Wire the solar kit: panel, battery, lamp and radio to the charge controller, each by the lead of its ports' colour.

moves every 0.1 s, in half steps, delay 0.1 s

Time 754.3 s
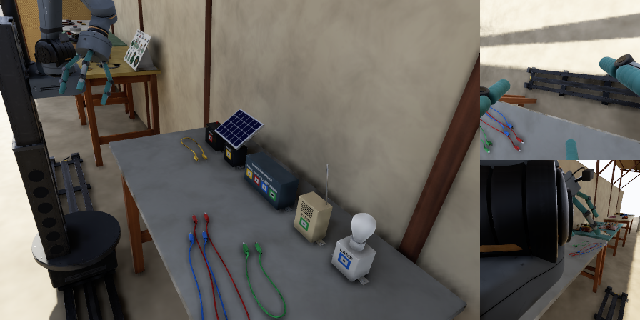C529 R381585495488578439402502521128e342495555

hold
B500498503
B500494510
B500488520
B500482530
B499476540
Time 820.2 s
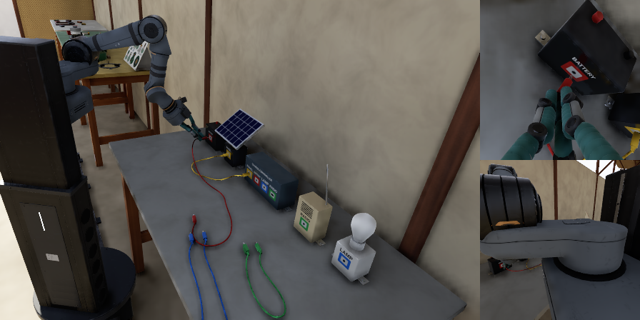C529 R466656587558576529568435534007e424541566

R511500507
R513500506
R517498506
R523498509501500496500
R528496511
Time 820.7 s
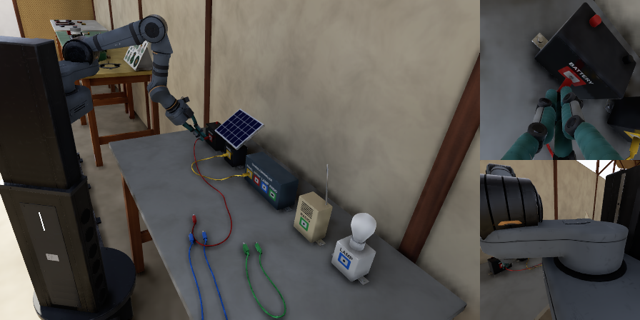C529 R468656588557577529569436534007e424541567

R530496512
R532496514503500494500
hold
hold
R513498504501500496500
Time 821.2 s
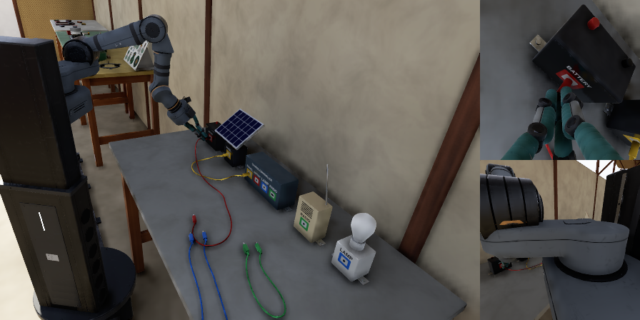C529 R469656589557577529569436534007e425541568

R502500500501502496517
R500500500502502498500
hold
R500500500
hold
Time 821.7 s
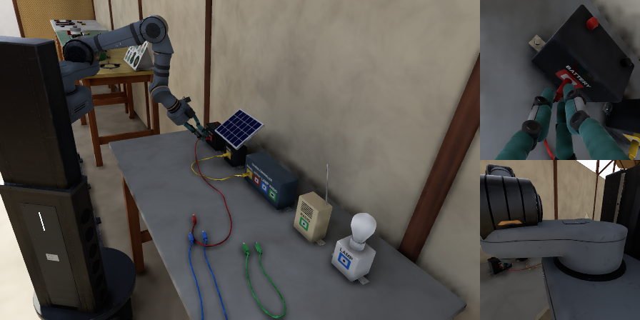C529 R469656589558576529568435534021e424541567

hold
R498498498
R489486495
R481472490
R470454484
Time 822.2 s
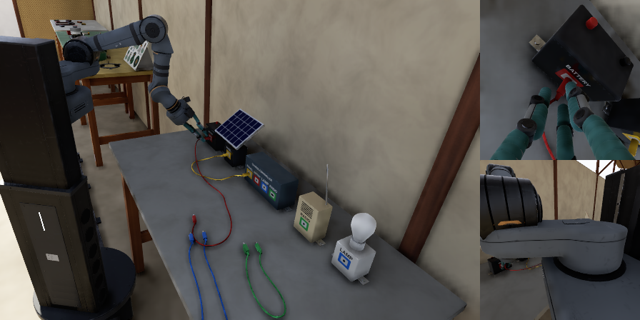C529 R468655588558576529568435533024e424540567

R463444481
R470446484
R481458490
R492478497
hold
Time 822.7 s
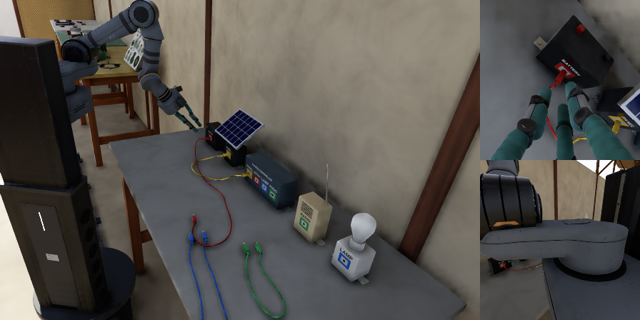C529 R460642584558576529568435533025e417528563

R500500500
hold
hold
hold
B498499500
B493495500
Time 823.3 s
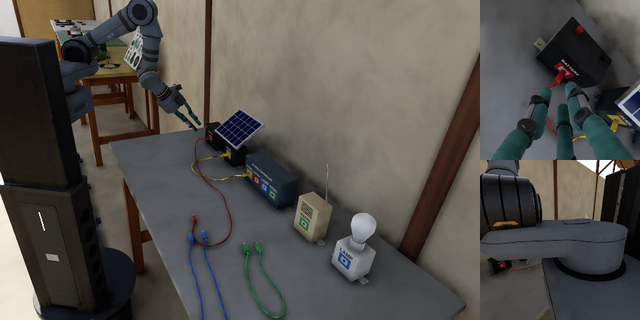C529 R460641584558576529568435533025e416527563

B485489500
B476483500
B468477500
B462473500
B457469500
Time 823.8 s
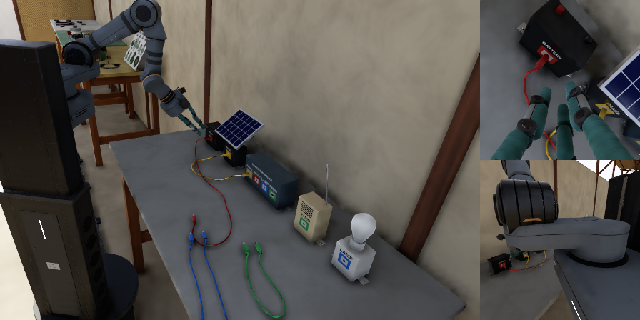C529 R467641572558576529568435534025e422527553

B452465499
R502500500 B448463499
B446461500
B444460500
B444460500
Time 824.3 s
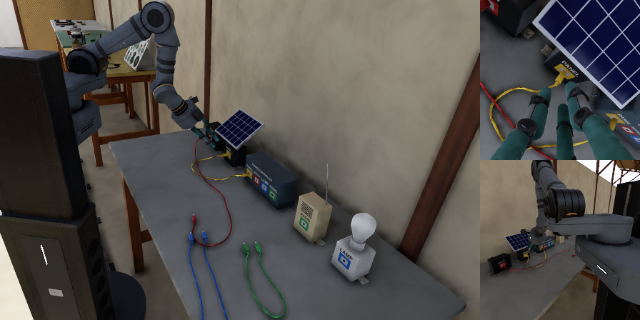C529 R485641543558576529568435533025e438527525

B445460500
B447462500
B451465500
B455467500
B461472499
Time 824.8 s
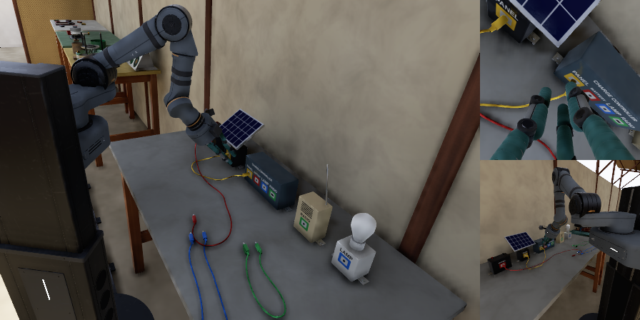C529 R501641515558576529568435533024e457527494

B467476499
B474481500
B481487500
B489493500
hold
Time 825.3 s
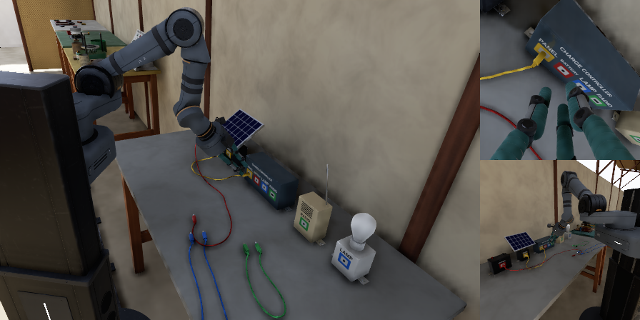C529 R512641496558576529568435533024e467527476

hold
hold
hold
hold
hold
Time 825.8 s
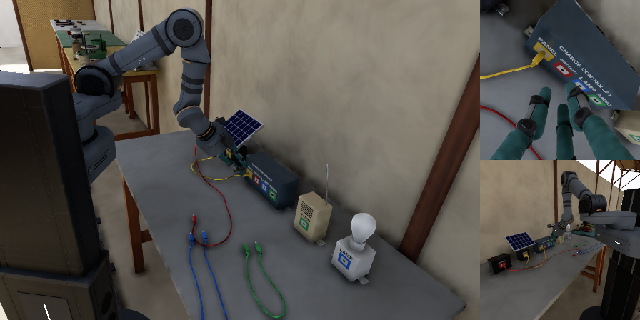C529 R512641496558576529568435533024e467527475

hold
R493502489498492502500
R485504474496484502500
R477508459497476504500
R471510449495470507500
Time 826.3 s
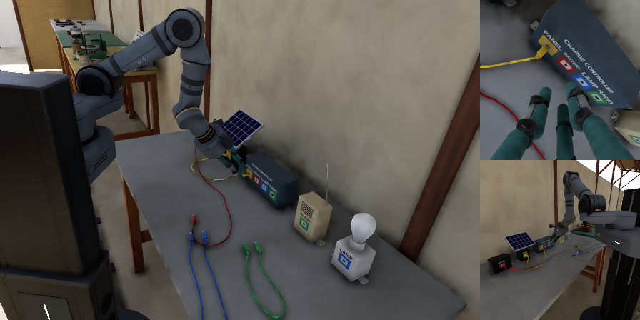C529 R509642493555577532566437540024e468526471

R467510446495464507500
R467510446497464506500
R467512446497464504500
R467512446497464504500
R467510448499464504500
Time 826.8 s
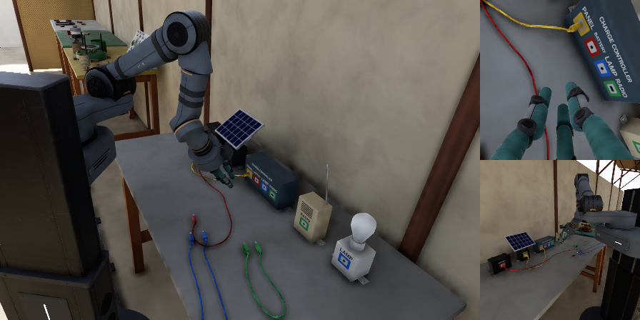C529 R501645478539581543552442562025e472526449

R469510446501462504500
R469510446501464504500
R469510446502464502500
R467510450502464502500
R467510448504464501500e506516439
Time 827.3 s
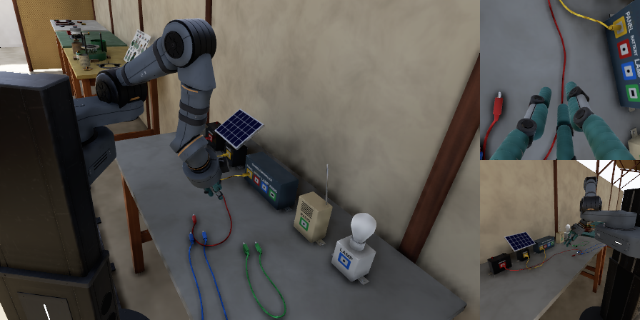C529 R492648464521582553530443576025e477528426

R467510448504464501500e506516435
R465512448506464501500e515520431
R467516450506464499500e521526431
R468522452508464499500
R471532461508464499500
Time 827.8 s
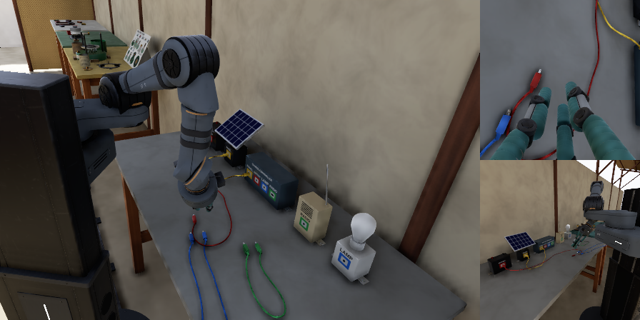C529 R482651450501579561504439579025e480533408

R474542473508468499500
R485540490506476499500
R492532501502486500500
R497518504
hold
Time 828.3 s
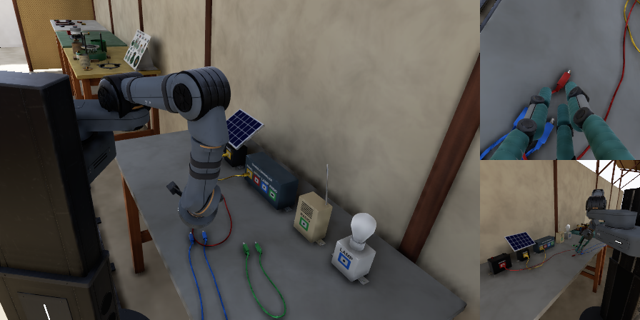C529 R478660445488575565486434574025e486546398

hold
hold
hold
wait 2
R502500502
hold
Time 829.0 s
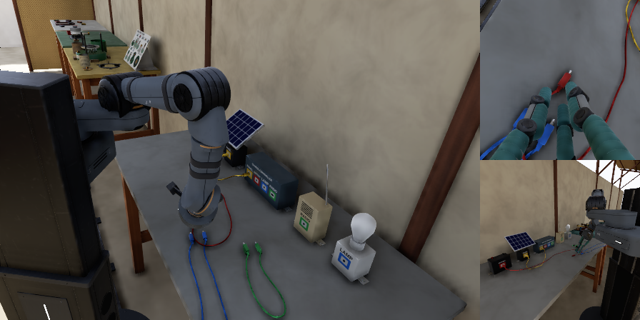C529 R478661446488576564486435575025e486546399

hold
hold
R496508517502492500500
R492516531502486500500
R494520529500490500500
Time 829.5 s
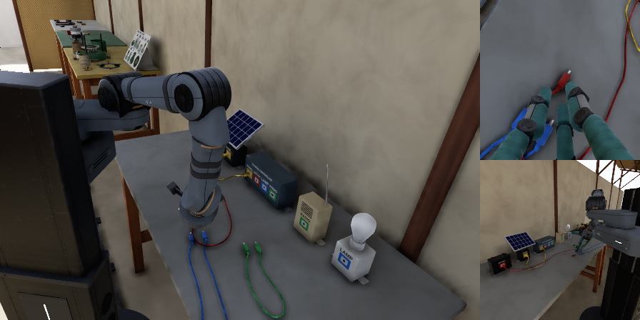C529 R478661447487575564485434574025e487547400

R496520517
R499516504
R500510500
hold
hold
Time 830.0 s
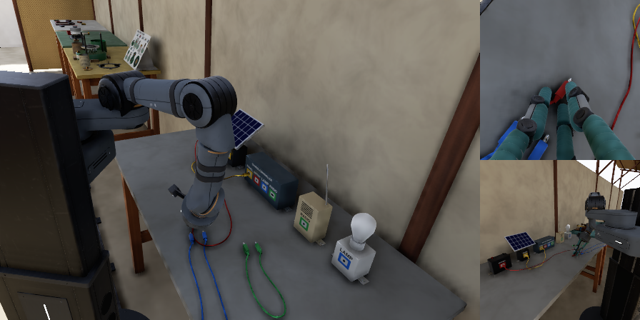C529 R477666451484575564481434573024e490552404

R500506502500498500500
R502508502500498500476
hold
R502508502498498500500
hold
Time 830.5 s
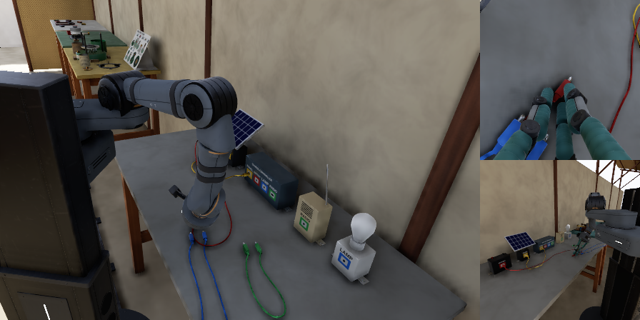C529 R478666451484575564481434573015e490552404

hold
hold
hold
hold
R500498502
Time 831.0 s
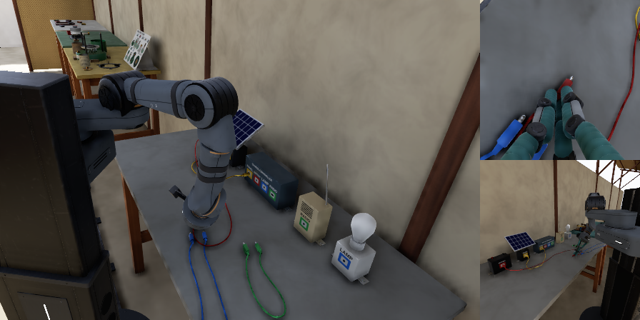C529 R477667451483576563480434573008e490552404

R500482502498506500500
R502464504496512501500
R509452511494522501500
R517448524492530501500
R525456537492534501500
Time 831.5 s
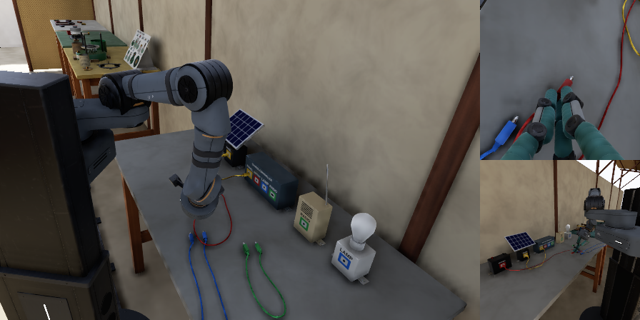C529 R478660452489578562487437576008e487544407

R530468547494536501500
R533480550494536501500
R535488552496536499500
R535496552496536499500
R535498554498538498500
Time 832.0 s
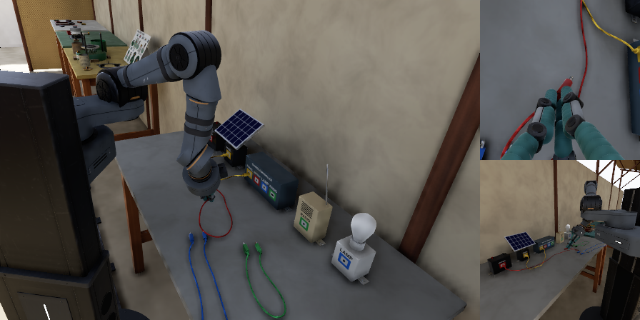C529 R487652466510582557517442580008e480533423

R535498556498538498500e479496573
R535498554498538496500e483496573
R535498554499536496500
R537498554501538496500
R539500551503538496500
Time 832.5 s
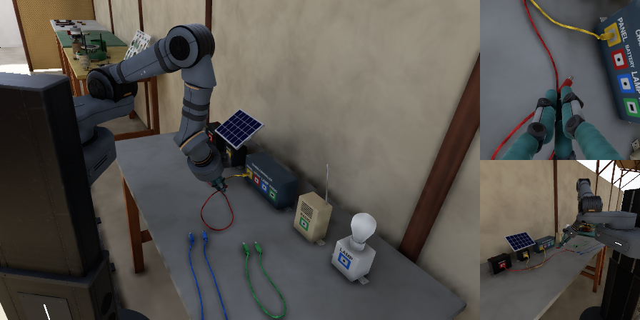C529 R497651481530582549542443570008e475532443

R537502552503536496500
R539504551503536496500
R541506549505536493500
R544516543505536493500
R545522533505534493500
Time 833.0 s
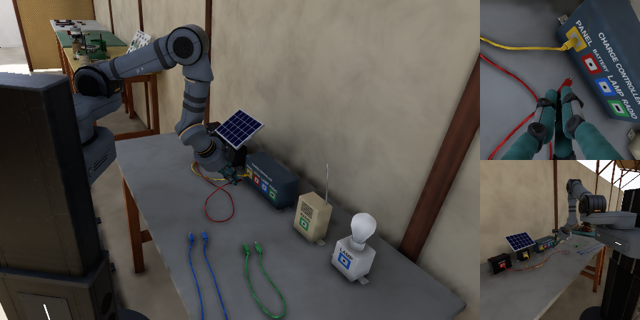C529 R508653494549578539560438550008e471535464

R540518525505524495500
R533508518504514498500
R517502510
hold
R500500500500500498500
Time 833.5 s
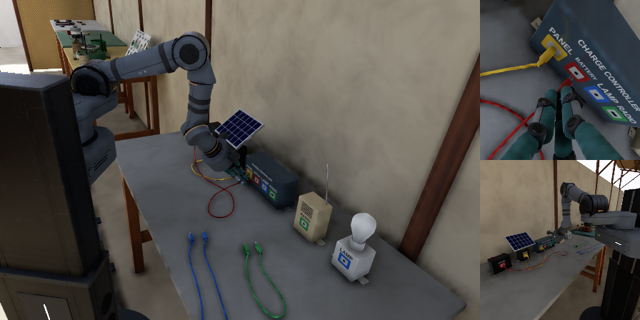C529 R516656499556576533565435538008e471541475

hold
hold
R506502501500506500500
R511504505500510500500
R509504507
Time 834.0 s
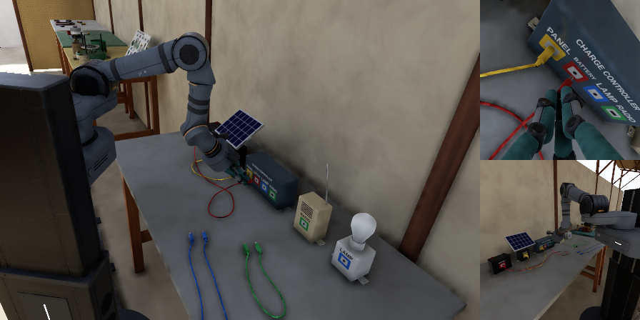C529 R517656499558575532566434536008e471542476

R509502505
R511500505
R511500505
R513500506
R517498510
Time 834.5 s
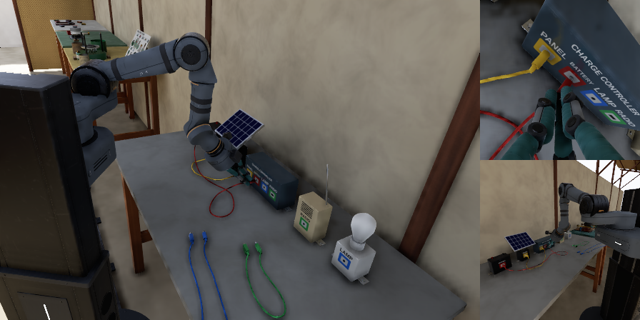C529 R519656501558576531567434535008e471542478

R524498511502500498500
R528498513
R528498513
R528498513503502494500
hold
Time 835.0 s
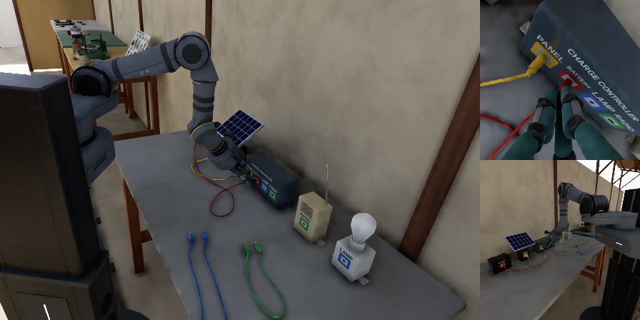C529 R520656502557577531568436536008e472542479

hold
R515498506501500496500
R502500500501500496516
R500500500
R500500500500500498500
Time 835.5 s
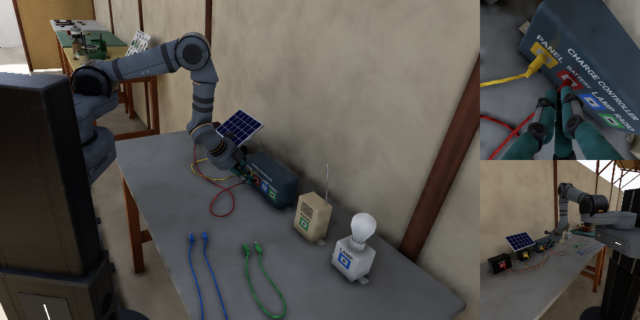C529 R520656501558576531567435535010e472542479

hold
hold
hold
R498498498
R487484490500498502500
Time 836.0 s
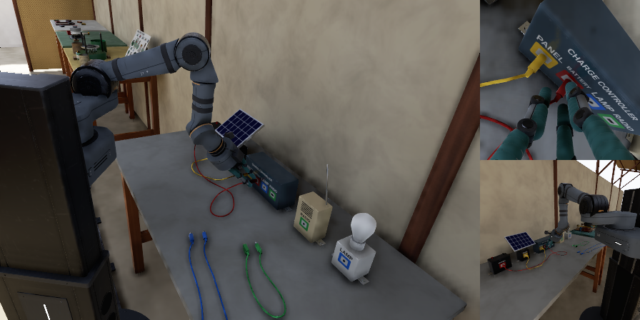C529 R520656501558575531567434535024e472542479

R475470481498492502500
R465464464497482504500
R461468451495472507500
R466478438493466507500
R471488433493464507500
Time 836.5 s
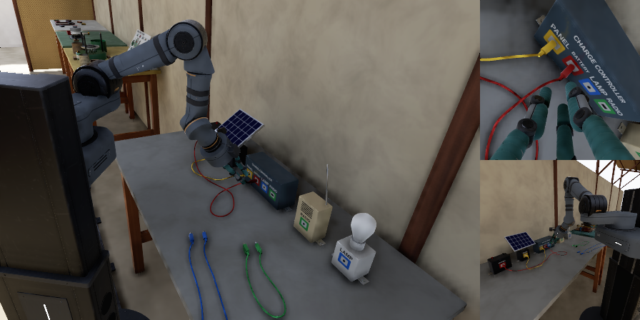C529 R512649493550579536562438548024e470533469

R475496429495462507500
R478502426497462506500
R480506426499464504500
R480506424499464504500
R478506424499462504500
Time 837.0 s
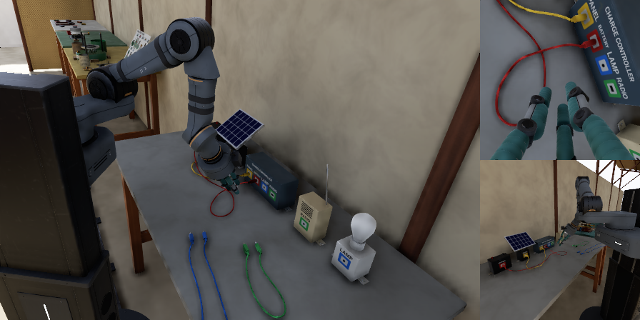C529 R506648474533582546546443569024e475529445

R478506424501462504500
R478504426502464504500e532506407
R480504426502464502500e529506412
R479506428502464502500e526512418
R479506428504464501500
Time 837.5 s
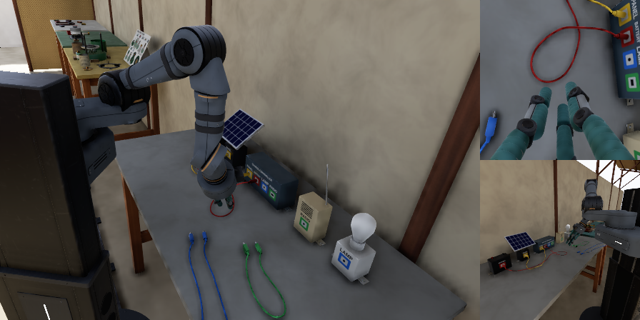C529 R500650454514583555521444580024e482530421

R478502426506464501500
R478504426506464499500
R479508428508464499500
R477514432508466501500
R476528439508466501500
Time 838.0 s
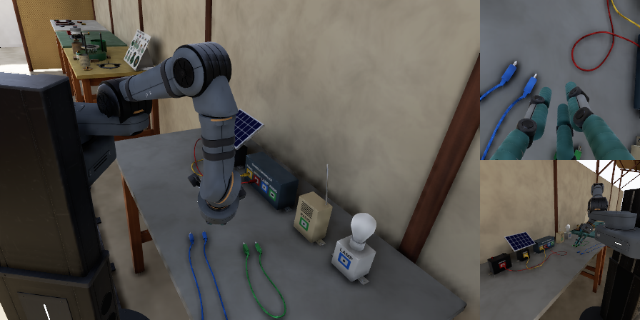C529 R494651436496580560497440580024e486535401

R480540452510468499500
R487542475508478499500
R492536497504488499500
R497520504
hold
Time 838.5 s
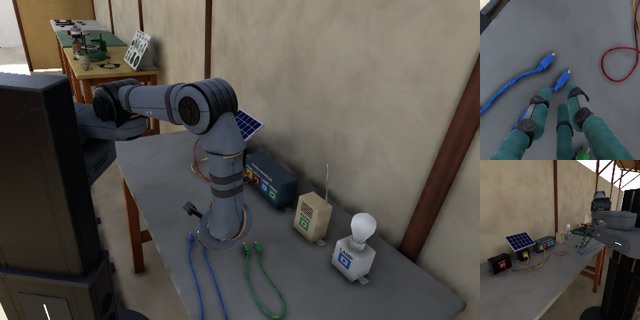C529 R489661426481575564479434572024e490549391

R500500500
hold
R499502504
R492510517
R486518532498498500500
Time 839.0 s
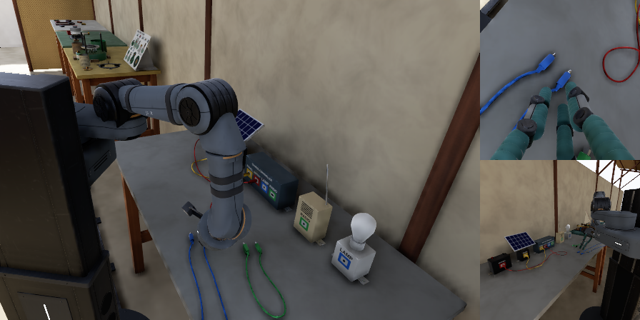C529 R489661427481575563478434572024e490549391

R487520528
R494518515
R499514504
R500510502
R500506502
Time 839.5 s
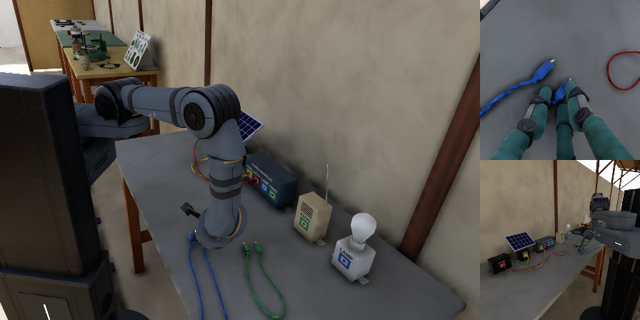C529 R487666432481576563478434572024e491553394

hold
hold
R500508502
R501508504500500500476
R501510504
hold
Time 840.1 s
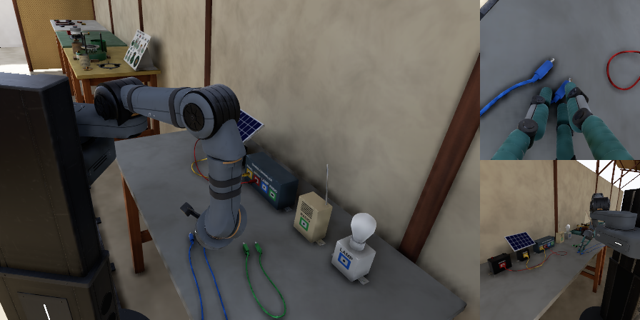C529 R487666432481576563478435572023e492553394

hold
hold
hold
hold
hold
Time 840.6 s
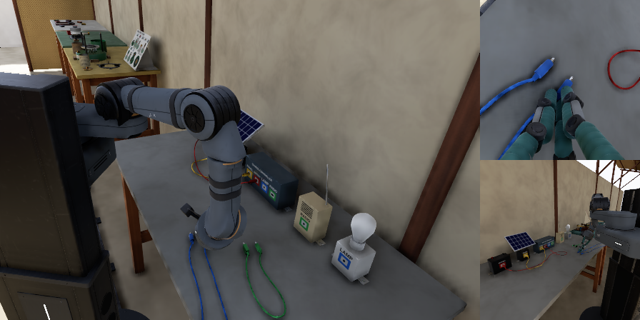C529 R488667432481576563478435572009e492553394

R498498502
R500480502498504502500
R508458497496512501500
R529444488494522501500
R550440478492530501500
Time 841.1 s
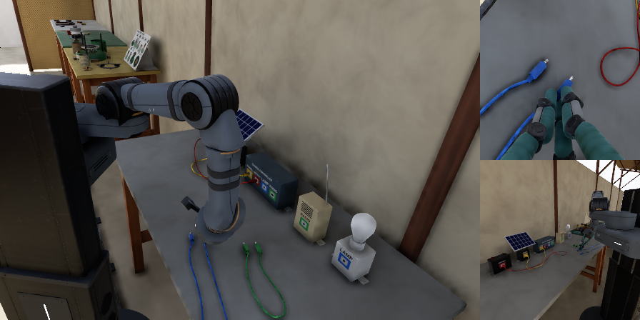C529 R489661432485577562482436575008e490548395

R569454469492536501500
R580474465494538499500
R588490462494538499500
R588498461494538499500
R588500461496538499500
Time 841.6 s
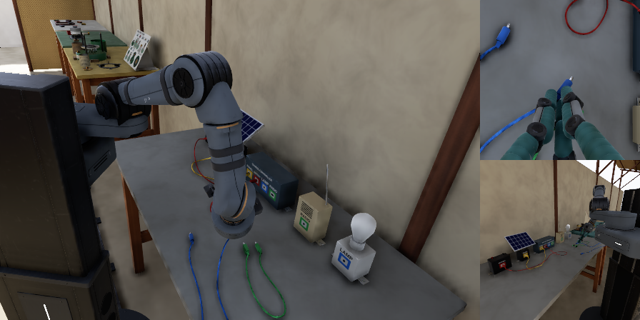C529 R509652423504582558509442581008e487538396

R588500461496540497500
R588498461498540496500
R590498460498540496500
R590500460499538496500e511514495
R588500461501538494500e511518493
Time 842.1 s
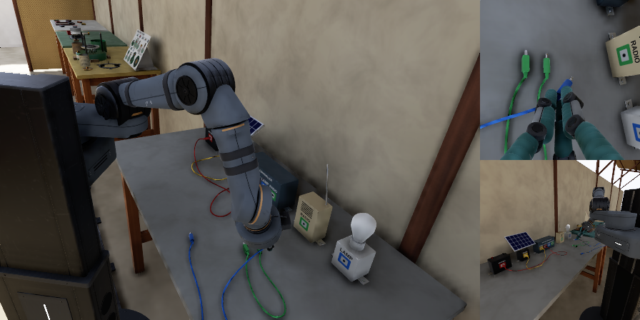C529 R532652412525583551537444574008e488541395

R587500459501540494500e511520495
R590500460503540494500e510522499
R588502464503538494500e513532504
R588506466505538493500e513538506
R587516483505538493500e516540518
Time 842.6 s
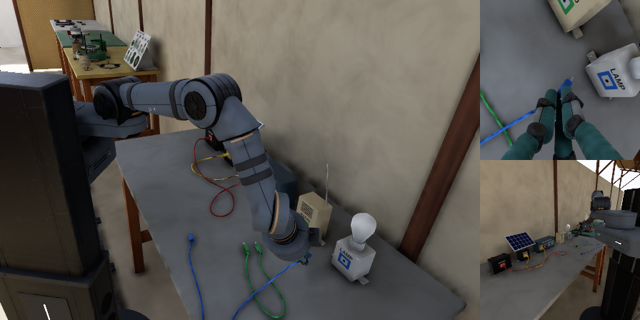C529 R556651402544580541557440555008e492548394

R579524500505536491500e521542523
R560522514503526494500e518534530
R540514517501514496500
R520506512
R504502503500502498500
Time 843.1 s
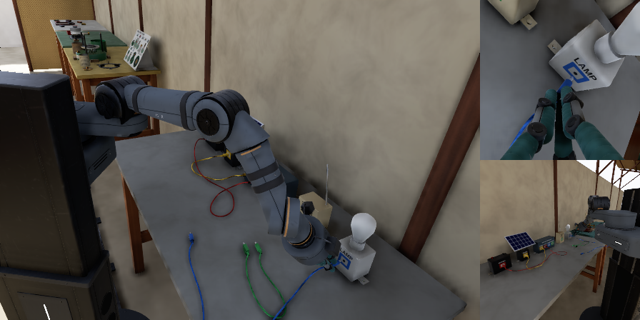C529 R572656403556576533565435539008e496557400

hold
hold
hold
R504506501500502500500
R508508503500504500500
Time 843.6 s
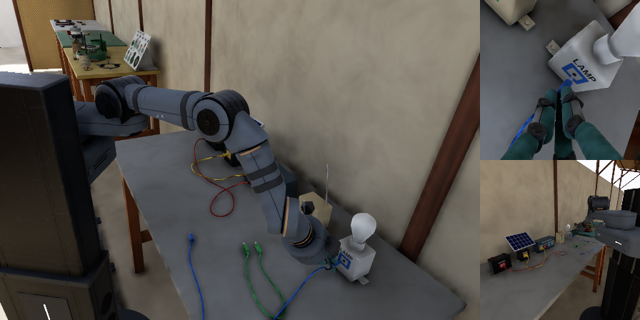C529 R572656403557576533565434538008e496557400

R509506505500504500500
R507502505
R509500505
R511500507
R513500508
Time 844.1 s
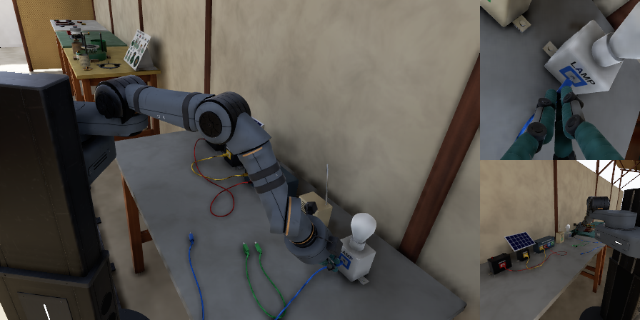C529 R574657404557576532566435537008e497559402

R518500516502500498500
R525500521
R528502527501500496500
R528500529
R526500527
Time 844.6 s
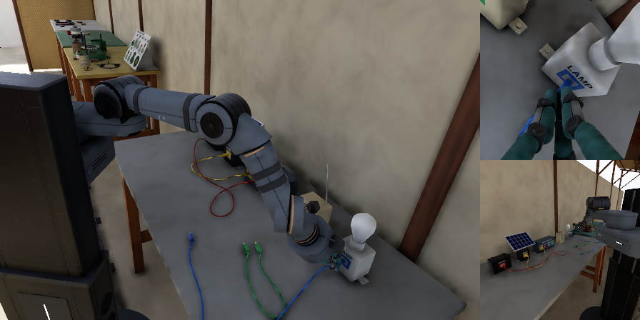C529 R576657405558576531566435536008e498560403

R526500527503498496500
hold
hold
R512500515504498498500
R502500502502498498516
R500502500
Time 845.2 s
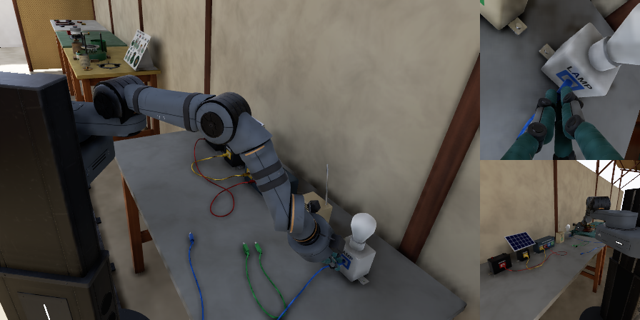C529 R576657405557576531567435536008e498559403

hold
hold
hold
hold
R498498498500500502500
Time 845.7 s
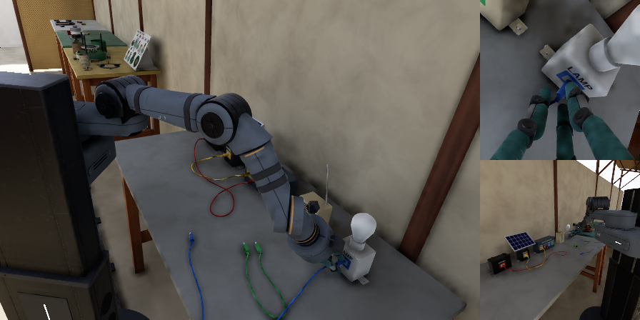C529 R576657405558575532566434537024e498560403

R485484494502500504500
R468468488505502505500
R442462487512504515500
R421464494519506524500
R407476502522508529500
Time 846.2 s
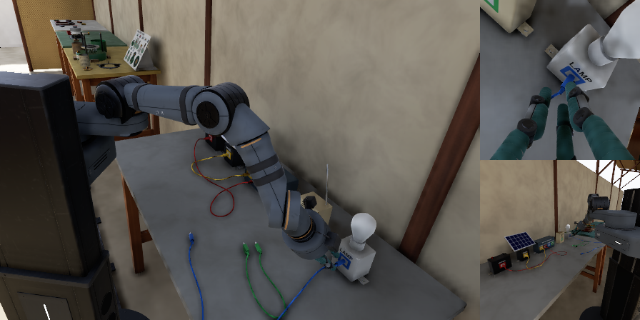C529 R571653404556576533568435534024e495552400

R403490511522510531500
R399500517520510532500
R400504521520508534500
R400506519518508534500
R399506517518508534500
